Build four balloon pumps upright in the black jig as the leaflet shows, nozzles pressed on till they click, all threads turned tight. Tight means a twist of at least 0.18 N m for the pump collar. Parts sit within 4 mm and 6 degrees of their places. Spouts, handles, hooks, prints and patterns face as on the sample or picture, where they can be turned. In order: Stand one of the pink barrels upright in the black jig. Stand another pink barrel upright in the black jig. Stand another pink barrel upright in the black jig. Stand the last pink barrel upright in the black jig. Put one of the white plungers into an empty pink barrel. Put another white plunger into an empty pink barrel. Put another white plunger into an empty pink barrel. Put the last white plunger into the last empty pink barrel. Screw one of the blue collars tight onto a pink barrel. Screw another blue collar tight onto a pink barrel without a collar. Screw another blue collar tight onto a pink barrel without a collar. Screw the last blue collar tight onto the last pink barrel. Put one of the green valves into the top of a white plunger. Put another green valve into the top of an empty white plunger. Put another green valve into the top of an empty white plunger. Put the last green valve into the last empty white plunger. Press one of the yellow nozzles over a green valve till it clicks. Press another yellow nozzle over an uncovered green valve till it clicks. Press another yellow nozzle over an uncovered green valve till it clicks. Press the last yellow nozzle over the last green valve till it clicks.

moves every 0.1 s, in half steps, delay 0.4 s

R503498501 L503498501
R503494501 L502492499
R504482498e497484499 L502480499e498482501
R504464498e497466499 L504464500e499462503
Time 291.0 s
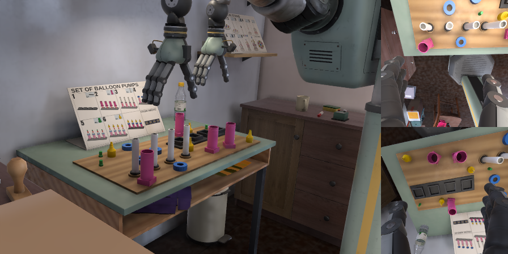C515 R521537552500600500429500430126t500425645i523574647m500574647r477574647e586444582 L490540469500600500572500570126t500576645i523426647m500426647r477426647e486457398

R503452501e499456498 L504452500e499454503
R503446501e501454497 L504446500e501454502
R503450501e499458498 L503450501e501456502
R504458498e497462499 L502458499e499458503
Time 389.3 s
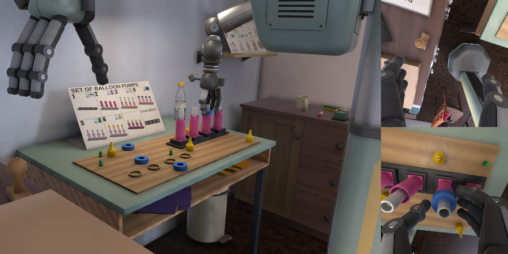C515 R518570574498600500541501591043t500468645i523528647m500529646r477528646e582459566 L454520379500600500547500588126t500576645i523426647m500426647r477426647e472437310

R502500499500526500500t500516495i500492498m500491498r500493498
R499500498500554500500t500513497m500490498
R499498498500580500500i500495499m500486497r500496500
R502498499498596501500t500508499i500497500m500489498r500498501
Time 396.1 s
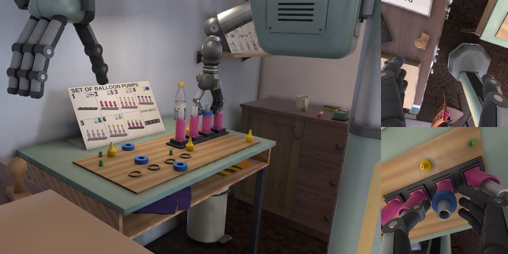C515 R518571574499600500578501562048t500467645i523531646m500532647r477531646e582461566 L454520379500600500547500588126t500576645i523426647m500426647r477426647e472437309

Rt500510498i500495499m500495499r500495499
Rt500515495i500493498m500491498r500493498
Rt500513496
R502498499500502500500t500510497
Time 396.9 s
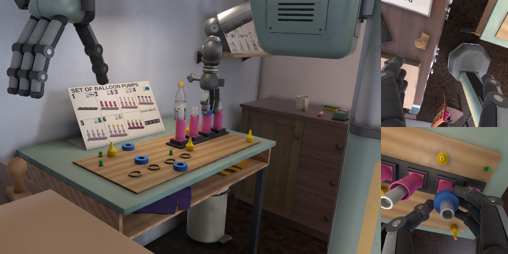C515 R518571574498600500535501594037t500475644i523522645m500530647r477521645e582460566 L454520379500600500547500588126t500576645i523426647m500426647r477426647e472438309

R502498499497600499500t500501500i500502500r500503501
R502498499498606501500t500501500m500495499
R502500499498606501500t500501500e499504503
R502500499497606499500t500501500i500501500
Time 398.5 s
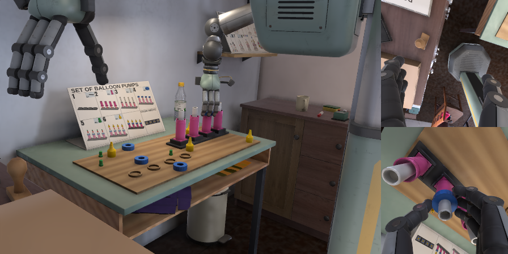C515 R518571573497600500507500400039t500472645i523524646m500528647r477524647e585465566 L454520379500600500547500588126t500576645i523426647m500426647r477426647e472437310

R500500500500606500500r500498500
R499498498498606501500
R502498499498604501500
R502498499498604501500t500503499m500496499
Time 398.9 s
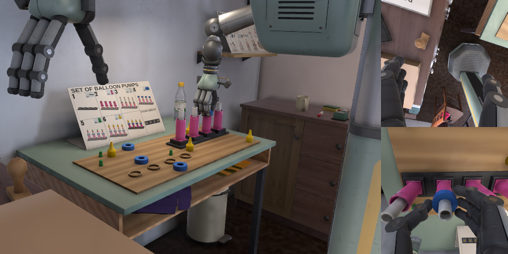C515 R518571573498600500426498432038t500472645i523524646m500528647r477524647e585466565 L454520379500600500547500588126t500576645i523426647m500426647r477426647e472437309

R502500499498606501500t500502500i500501500r500501500
R502498499498606501500
R502498499497606499500t500501500e496500500
R501500497497606499500m500497500r500501500
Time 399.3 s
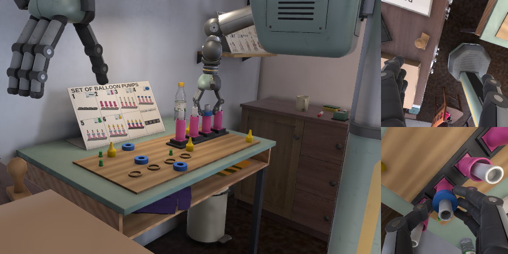C515 R518571573498600500400498495038t500473645i523523646m500528647r477523646e586467565 L454520379500600500547500588126t500576645i523426647m500426647r477426647e472437310

R499498498500592500500t500501500m500499500
R502498499500574500500t500501500m500501500r500499500
R502498499500546500500t500499500r500501500
Ri500501500m500501500
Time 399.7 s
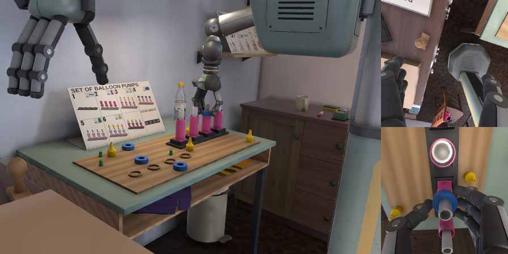C515 R518571573498600500428499569039t500472645i523524646m500528647r477523647e586469565 L454520379500600500547500588126t500576645i523426647m500426647r477426647e472437309

Rt500498500i500502500m500501500r500502500
Rt500497500i500503500m500502500r500502500
Rt500495500i500506500m500505500r500506500
Rt500496500m500504500r500507500
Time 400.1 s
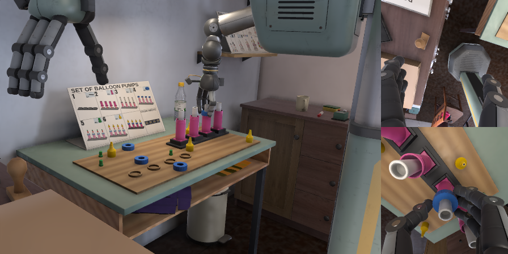C515 R518571573498600500476499597041t500471645i523524646m500530647r477524647e586470565 L454520379500600500547500588126t500576645i523426647m500426647r477426647e472437309

R502498499500484500500i500504500m500502500
R502498499500458500500m500499500
R502500499500430500500
R502500499500408500500i500501500e492490502
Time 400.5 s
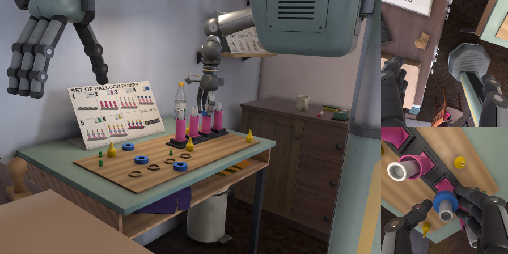C515 R518571573498600500476499597045t500469645i523527646m500532647r477526647e586470565 L454520379500600500547500588126t500576645i523426647m500426647r477426647e472437309

R502498499500396500500
R500496500503392501500
R502498499503392501500
R502498499502394499500
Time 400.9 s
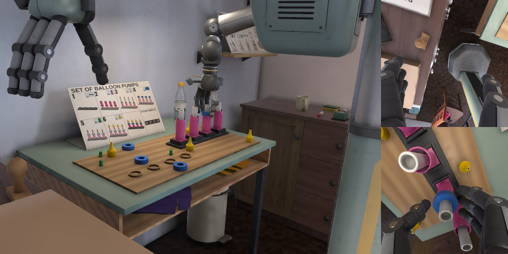C515 R518571573499600500448499586049t500467645i523531646m500533647r477532647e586470565 L454520379500600500547500588126t500576645i523426647m500426647r477426647e472437309

R502498499502394499500
R500498500500394500500e494490501
R502498499500396500500
R502498499502394499500
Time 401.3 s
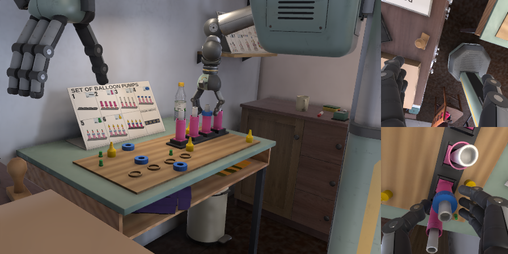C515 R518571573498600500402498522048t500467645i523532646m500532647r477532647e585468565 L454520379500600500547500588126t500576645i523426647m500426647r477426647e472437309

R502500499502394499500
R502498499502394499500
R502498499502394499500e494490501
R501498497500394500500
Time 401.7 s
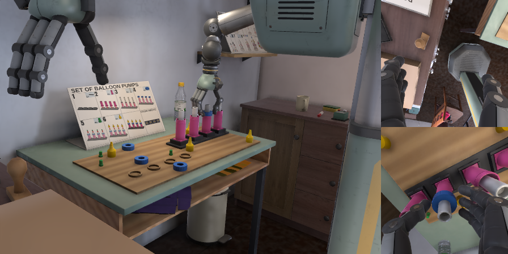C515 R518571574499600500417499445048t500467645i523532646m500532647r477532647e585466565 L454520379500600500547500588126t500576645i523426647m500426647r477426647e472437309

R501498497500394500500
R502498499503392501500
R502498499503394501500e494490501
R502498499502394499500
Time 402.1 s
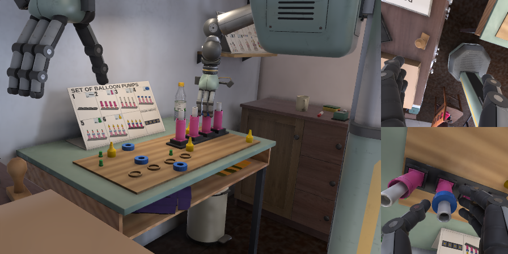C515 R518571574499600501483500401048t500467645i523532646m500532647r477532647e584465566 L454520379500600500547500588126t500576645i523426647m500426647r477426647e472437309

R500498500500392500500
R502500499500394500500
R502498499503394501500
R502498499503392501500t500501500m500499500e493488504
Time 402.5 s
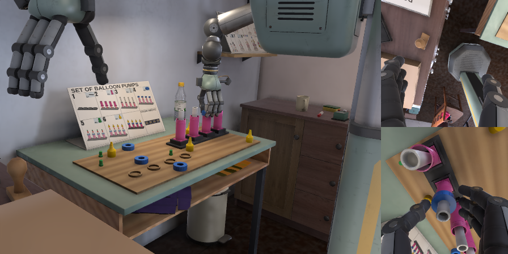C515 R518571573499600501559501419048t500467645i523532646m500532647r477532647e584464566 L454520379500600500547500588126t500576645i523426647m500426647r477426647e472437310

R502498499502402499500t500504500i500497501m500495500r500496500
R502496499502424499500t500508500i500493501m500492500r500493500
R502498499500450500500t500511500i500490500m500490500r500490500
R502500499500478500500t500512500i500488500m500489500r500488500
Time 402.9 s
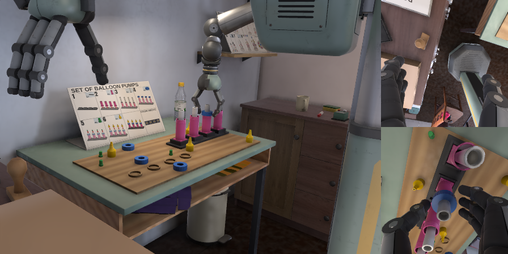C515 R518571573498600501599502487048t500467645i523532646m500532647r477532647e583463566 L454520379500600500547500588126t500576645i523426647m500426647r477426647e472437310

Rt500504499i500499499m500497499r500500499
Rt500509496i500499498m500492497r500500498
Rt500515494i500497498m500488496r500498498
R502500499500518500500t500516494
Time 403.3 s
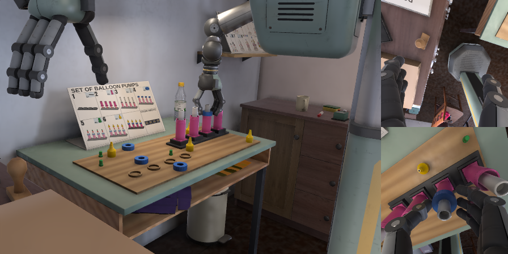C515 R518571573498600501590501544039t500471645i523526647m500528647r477526647e583461566 L454520379500600500547500588126t500576645i523426647m500426647r477426647e472437309

R502498499498544501500t500516495i500494499m500484496r500494499
R504498498498570501500m500482496
R502498499498592501500
R502500499498604501500i500495499m500481496
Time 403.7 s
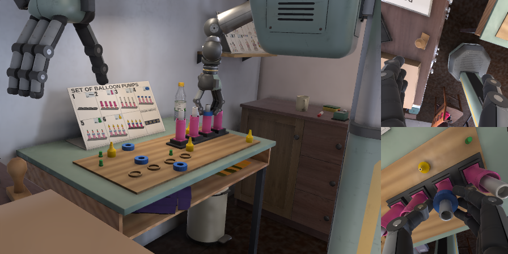C515 R518571573498600501589501545037t500475644i523520645m500530647r477521645e583461566 L454520379500600500547500588126t500576645i523426647m500426647r477426647e472437309

R502500499500606500500e496504500
R501500497500600500500
R501500497498588501500
R502500499498572501500
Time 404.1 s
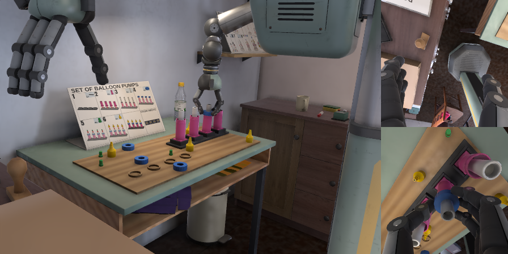C515 R518571573498600500600502499036t500476644i523520645m500530647r477518645e583462566 L454520379500600500547500588126t500576645i523426647m500426647r477426647e472437309

R502500499500554500500
R502498499500544500500
R502500499500540500500
R502500499501540502500
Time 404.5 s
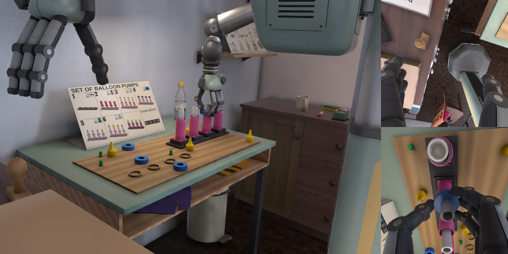C515 R518571573498600500568501426036t500476644i523519645m500530648r477518645e584464566 L454520379500600500547500588126t500576645i523426647m500426647r477426647e472437310

R501498497499540503500
R501500497498540501500e494496501
R502500499500540500500
R499500498500542500500
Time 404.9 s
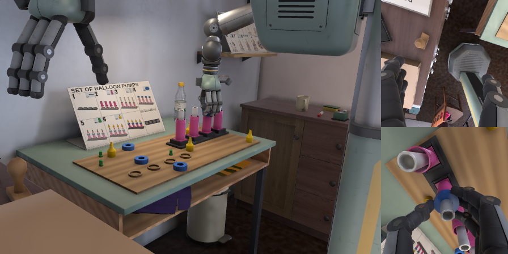C515 R518571574499600501543501410036t500476644i523519645m500530648r477518645e584465566 L454520379500600500547500588126t500576645i523426647m500426647r477426647e472437310

R501500497500542500500
R502500499500540500500
R502500499498540501500
R502500499498540501500
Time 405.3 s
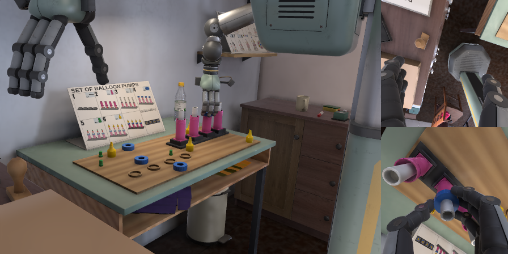C515 R518571573498600501513501401036t500476644i523519645m500530648r477518644e584464566 L454520379500600500547500588126t500576645i523426647m500426647r477426647e472437310

R502500499500540500500
R502500499500540500500t500514496m500481495
R501500497500542500500
R499500498500542500500
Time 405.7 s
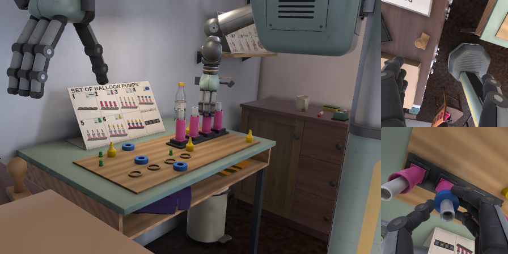C515 R518571573498600501481500402036t500476644i523519645m500530648r477518644e585465565 L454520379500600500547500588126t500576645i523426647m500426647r477426647e472437310

R500500500500540500500
R502500499500540500500
R502500499500540500500
R502500499498540501500
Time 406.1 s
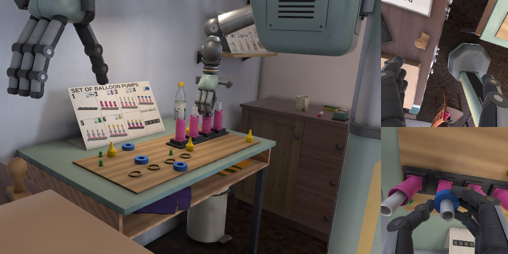C515 R518571573499600501452500412036t500476644i523519645m500529648r477518644e585466565 L454520379500600500547500588126t500576645i523426647m500426647r477426647e472437310

R502500499499540503500e496494502
R502500499501540502500
R501500497500542500500
R501500497500540500500
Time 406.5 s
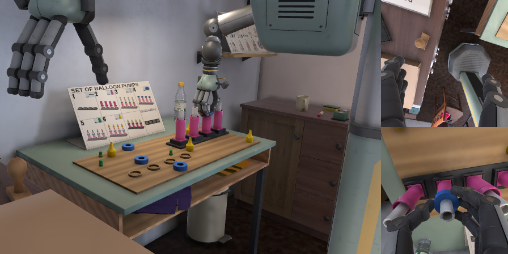C515 R518571574499600501425500434036t500475644i523519645m500529647r477518644e585467565 L454520379500600500547500588126t500576645i523426647m500426647r477426647e472437310

R499500498500540500500
R502500499500540500500
R502500499498540501500
R502500499498540501500
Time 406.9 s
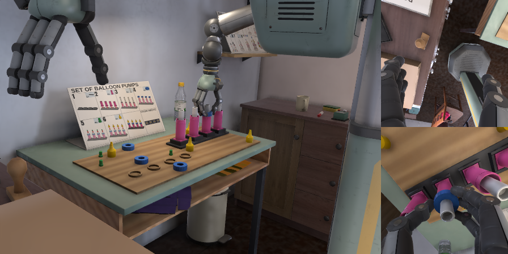C515 R518571573499600501408499461036t500475644i523519645m500529647r477517644e585467565 L454520379500600500547500588126t500576645i523426647m500426647r477426647e472437309

R502500499500540500500
R502500499500542500500
R501500497500540500500
R502500499500540500500
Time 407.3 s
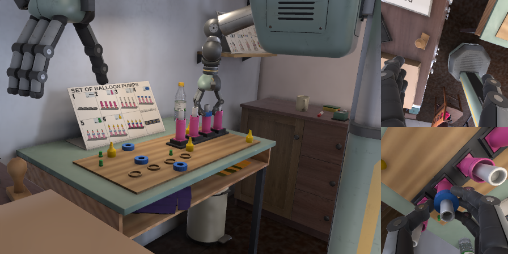C515 R518571573498600501401499487036t500475644i523519645m500529647r477517644e585467565 L454520379500600500547500588126t500576645i523426647m500426647r477426647e472437310

R500500500500540500500
R500500500500542500500
R501500497498542501500
R501500497498540501500
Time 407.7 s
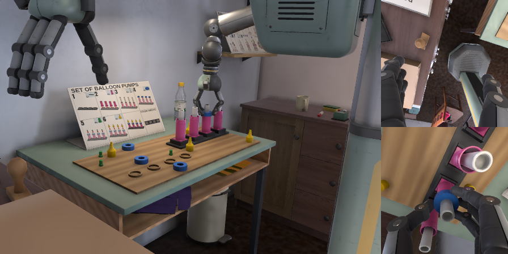C515 R519571573499600501402499518036t500475644i523519645m500529647r477517644e585468565 L454520379500600500547500588126t500576645i523426647m500426647r477426647e472437310

R502500499500540500500
R502500499500542500500
R502500499500540500500e494496501
R500500500500540500500
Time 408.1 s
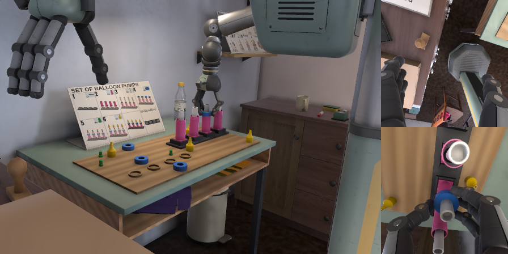C515 R518571573499600500412499548036t500475645i523519645m500529647r477517644e586469565 L454520379500600500547500588126t500576645i523426647m500426647r477426647e472437310

R499500498500540500500
R502500499500540500500
R502500499498540501500t500513496i500495498
R502500499498540501500t500506498i500498499m500491498r500499500
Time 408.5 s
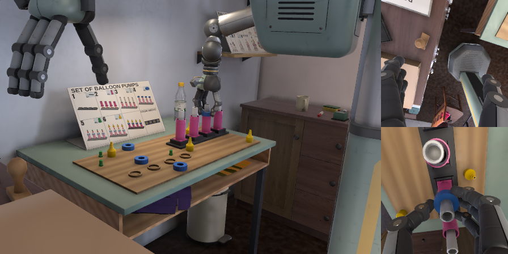C515 R519571573499600501431499572036t500475645i523519645m500529647r477517644e586469565 L454520379500600500547500588126t500576645i523426647m500426647r477426647e472437310

R502500499500540500500t500499500i500501500m500500501r500501500
R502500499500530500500m500501500
R502500499500512500500i500501500m500501500
Rt500499500i500501500m500501500r500502500
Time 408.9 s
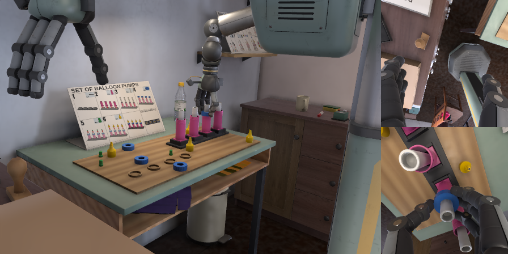C515 R518571573499600500457499590036t500475645i523519645m500529647r477517644e586469565 L454520379500600500547500588126t500576645i523426647m500426647r477426647e472437310

Ri500502500m500502500r500502500
Rt500495500i500507501m500505500r500507501
Rt500492500i500514501m500505499r500511501
R500498500500486500500t500491500i500511501m500502499r500510502
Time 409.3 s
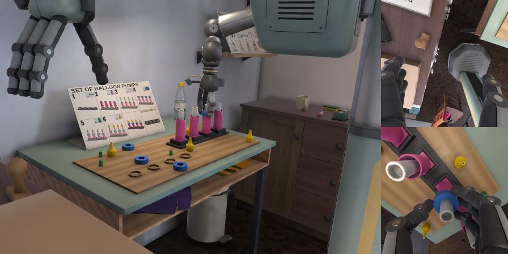C515 R518571573499600500476499597040t500473645i523520645m500531648r477518644e586470565 L454520379500600500547500588126t500576645i523426647m500426647r477426647e472437310

R500498500500460500500t500496500m500499499r500507501
R499498498500432500500t500499500i500502500m500498500r500504501
R499498498501408502500m500497500
R502498499503396501500t500501500e492492502
R502498499502392499500r500501500
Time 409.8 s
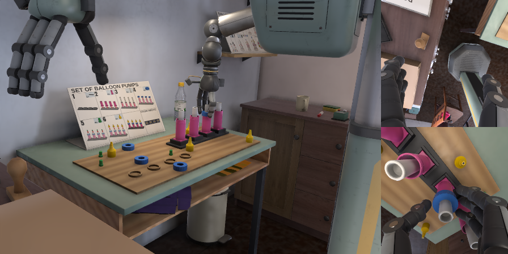C515 R518572574499600500472499596051t500467645i523530646m500535647r477528646e586470565 L454520379500600500547500588126t500576645i523426647m500426647r477426647e472437309

R500498500500392500500
R502498499500392500500
R502498499502394499500e494492501
R502498499502392499500
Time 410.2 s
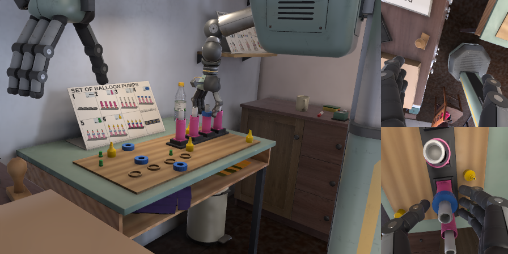C515 R518572574498600500420499560049t500466645i523532646m500533647r477531647e586469565 L454520379500600500547500588126t500576645i523426647m500426647r477426647e472437309

R500498500500392500500
R502498499500394500500
R502498499503402501500t500503500i500497500m500496500r500497500e492492502
R502498499503420501500t500507500i500493500m500493500r500493500
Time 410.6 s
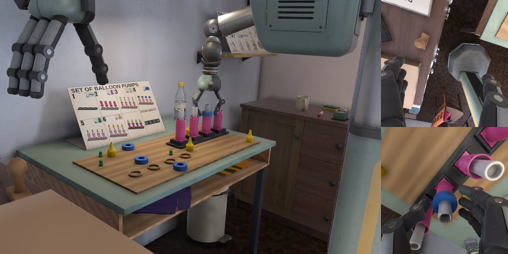C515 R518572574499600500402499482048t500466645i523532646m500532647r477532647e585468565 L454520379500600500547500588126t500576645i523426647m500426647r477426647e472437310

R501498497500444500500t500510500i500490500m500490500r500490500
R504500498500476500500t500512500i500489500m500489500r500488500
R502500499t500502500i500501500m500498499r500499500
Rt500507498i500500499m500494498r500500499
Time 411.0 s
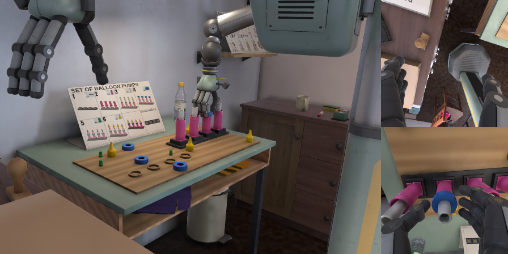C515 R518572574499600500443499418047t500466645i523532646m500532647r477531647e584466565 L454520379500600500547500588126t500576645i523426647m500426647r477426647e472437309

Rt500513495i500498498m500490496r500498498
R502500499500510500500t500516494i500494498m500489497r500495498
R501498497500526500500t500517495i500493499m500486497r500493499
R503498496500536500500t500514495m500484496
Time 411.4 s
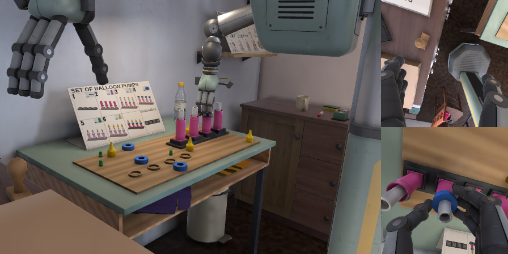C515 R518571574498600500466500406037t500472646i523522646m500527648r477521647e584466565 L454520379500600500547500588126t500576645i523426647m500426647r477426647e472437310

R501498497500540500500t500514496m500481496r500495499
R502500499500542500500m500481495
R502500499498540501500
R502500499498540501500
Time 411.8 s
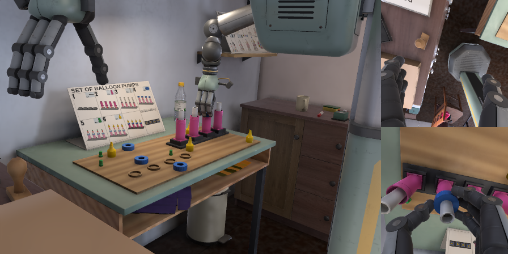C515 R518572574499600500457500410036t500476644i523520645m500529647r477519645e584466565 L454520379500600500547500588126t500576645i523426647m500426647r477426647e472437310

R502500499500540500500
R501500497500538500500
R501500497500538500500e494498501
R502500499500540500500
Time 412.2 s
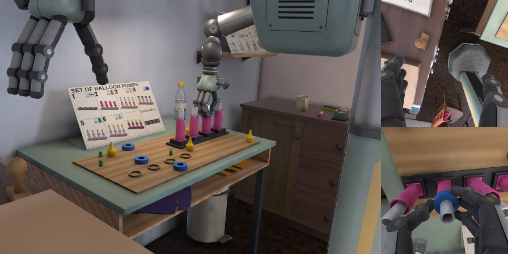C515 R518572573499600500432499427036t500475644i523519645m500529647r477518645e585467565 L454520379500600500547500588126t500576645i523426647m500426647r477426647e472437310

R502500499500540500500
R502500499498540501500
R500500500498540501500
R500500500500538500500
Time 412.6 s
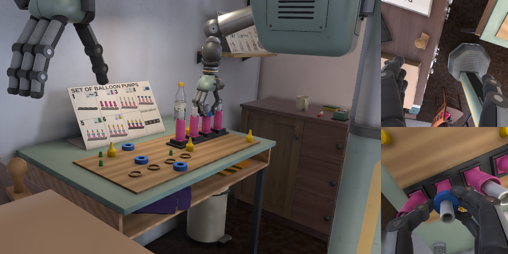C515 R518572573499600500413499451036t500475644i523519645m500529647r477518645e585467565 L454520379500600500547500588126t500576645i523426647m500426647r477426647e472437309

R501500497500538500500
R501500497500540500500
R502500499500540500500
R500500500500538500500
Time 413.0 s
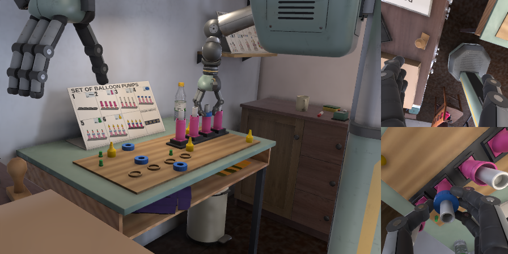C515 R518572573498600500401498483036t500475644i523519645m500529647r477518645e585468565 L454520379500600500547500588126t500576645i523426647m500426647r477426647e472437310

R502500499500538500500
R501500497498540501500
R499500498498540501500e494496501
R500500500500540500500
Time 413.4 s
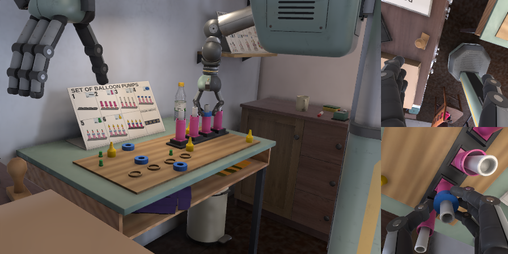C515 R518572573499600500400499510036t500475644i523519645m500529647r477518645e585468565 L454520379500600500547500588126t500576645i523426647m500426647r477426647e472437310

R500498500500540500500
R501500497500540500500
R502500499500538500500
R502500499500538500500
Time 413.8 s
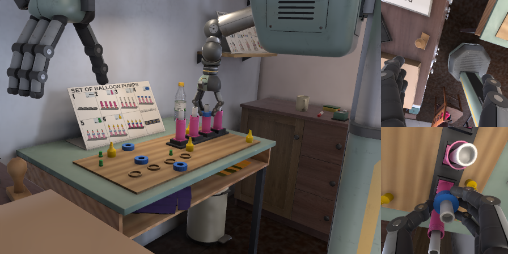C515 R518572573498600500410499543036t500475644i523518645m500529647r477518645e585468565 L454520379500600500547500588126t500576645i523426647m500426647r477426647e472437310

R502500499500540500500
R501500497500540500500
R501500497500540500500
R502500499498540501500
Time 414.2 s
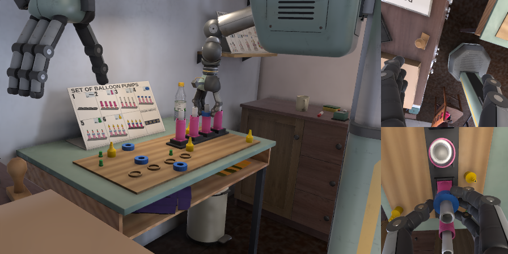C515 R518572573498600500424499565036t500475644i523518645m500529647r477518645e585469565 L454520379500600500547500588126t500576645i523426647m500426647r477426647e472437310

R502500499498538501500
R502500499500540500500t500507498i500498499m500491498r500499499
R502500499500540500500t500501500i500501500m500499500r500499500
R502500499500530500500t500499500m500501500r500501500
